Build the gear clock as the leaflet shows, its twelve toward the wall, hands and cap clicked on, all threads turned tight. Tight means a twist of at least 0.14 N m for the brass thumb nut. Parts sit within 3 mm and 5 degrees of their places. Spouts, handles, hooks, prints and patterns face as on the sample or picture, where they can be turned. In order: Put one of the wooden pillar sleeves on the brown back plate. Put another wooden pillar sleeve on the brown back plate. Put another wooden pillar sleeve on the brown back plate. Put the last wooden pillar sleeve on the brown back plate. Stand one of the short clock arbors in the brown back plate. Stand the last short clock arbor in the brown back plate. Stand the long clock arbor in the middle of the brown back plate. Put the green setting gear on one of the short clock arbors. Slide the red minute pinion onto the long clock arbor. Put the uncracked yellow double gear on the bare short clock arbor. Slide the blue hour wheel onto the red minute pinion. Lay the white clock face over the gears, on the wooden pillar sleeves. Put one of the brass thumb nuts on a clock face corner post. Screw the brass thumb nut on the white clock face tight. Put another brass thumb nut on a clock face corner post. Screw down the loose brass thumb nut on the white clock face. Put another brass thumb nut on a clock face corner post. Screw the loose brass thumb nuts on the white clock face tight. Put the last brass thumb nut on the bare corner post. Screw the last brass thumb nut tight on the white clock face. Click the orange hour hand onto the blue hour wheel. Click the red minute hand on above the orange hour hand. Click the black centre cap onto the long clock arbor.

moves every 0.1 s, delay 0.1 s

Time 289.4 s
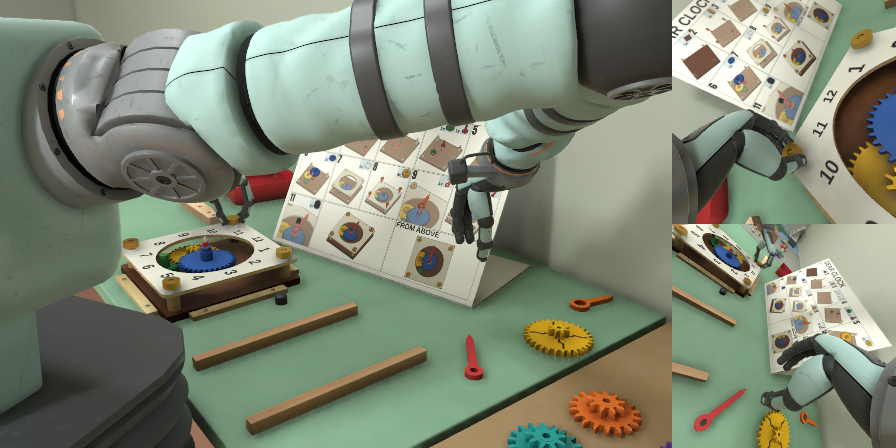C521 R541579437500600500480500598042t513512605i520566605m506566606e543507347 L451603529500600500404500470017t522476604i519445605m504449604e370522496

L500499498500501500500t499501500i500498500m500498500
Lt499502500i500498500m500497500
Lt497506500i500495500m500493500
Lt493510500i500491500m501488501
L497497499t493508500i501494500
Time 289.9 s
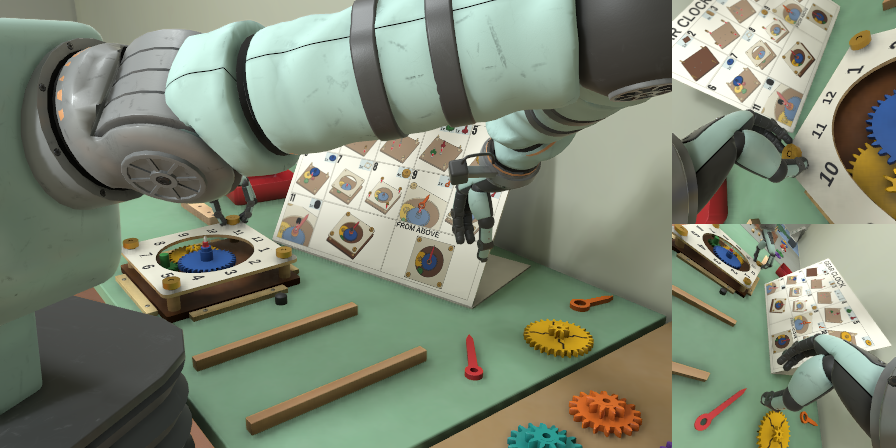C521 R542579437500600500480500598042t513512605i520566605m506566606e543507347 L451603528500600500404500471031t519483604i519438605m504441604e370523496

L492486501t494504500m501494501
L486474505
L474469510500504500500i500499500
L463468514500507500500
L458469517500508499500
